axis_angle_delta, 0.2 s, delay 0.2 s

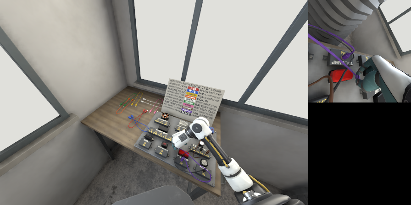R 352 -241 41, 21 4 -98, -22 98 0, 0, tips 11 37 123, 19 56 125, 6 44 64, -10 41 57, -21 40 52. Base. Camera 86 -25 667, 74 -20 -64, -25 -97 0

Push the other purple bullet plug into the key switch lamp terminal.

position: 0.3 -0.2 5.3; rotation: -0.08 0.16 -0.98 3.8; gripper: 0.0; thumb: 0.9 2.4 -1.0; index: 0.2 -2.4 -1.2; middle: 0.0 0.1 -0.1; ring: -0.1 0.1 -0.1; little: 0.1 0.0 0.0
base: 0.0 0.0 0.0
